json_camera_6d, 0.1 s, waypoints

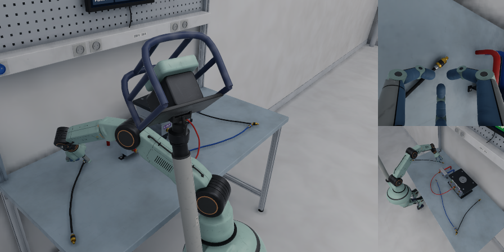R -522 153 1587, 1 42 91, 90 -40 17, 26, tips 0 -21 132, 18 10 133, -18 11 133. Base. Camera 1009, 4 -86 -51
{"arm": {"position": [-0.522, 0.153, 1.587], "rotation": [-0.432, -0.818, 0.380, 0.902, -0.395, 0.174], "gripper": 0.026, "thumb": [0.000, -0.021, 0.132], "index": [0.018, 0.010, 0.133], "middle": [-0.018, 0.011, 0.133]}, "base": [0.000, 0.000, 0.000]}

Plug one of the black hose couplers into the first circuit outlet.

{"arm": {"position": [-0.523, 0.169, 1.608], "rotation": [-0.437, -0.817, 0.375, 0.899, -0.397, 0.183], "gripper": 0.026, "thumb": [0.000, -0.021, 0.132], "index": [0.018, 0.011, 0.133], "middle": [-0.019, 0.011, 0.133]}, "base": [0.001, 0.000, 0.000]}
